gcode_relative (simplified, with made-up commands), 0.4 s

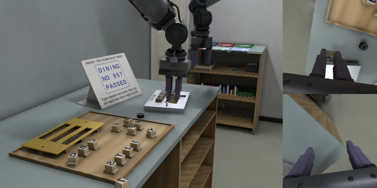R 249 -309 113, 0 0 -100, -59 -81 0, 74. L 210 201 88, 4 0 -100, 100 8 4, 20. Base. Camera -116 1145 382, 41 -87 -28, -91 -42 -1

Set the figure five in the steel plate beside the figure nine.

T2 G91 G1 X40.7 Y-92.8 Z0.0 A0.2 B-4.2 C4.2 S10.0
